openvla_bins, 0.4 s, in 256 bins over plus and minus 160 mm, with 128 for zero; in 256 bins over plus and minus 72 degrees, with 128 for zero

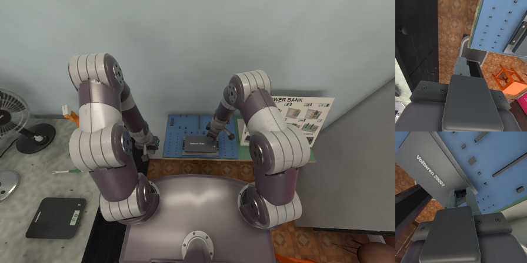R 78 31 867, -13 44 89, 46 -77 44, 25. L -229 101 794, 0 50 86, 100 2 -1, 0. Base. Camera 1722, 0 -50 -86

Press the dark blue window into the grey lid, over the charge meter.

136 142 123 128 109 94 42 128 128 128 128 128 128 0 128 128 128
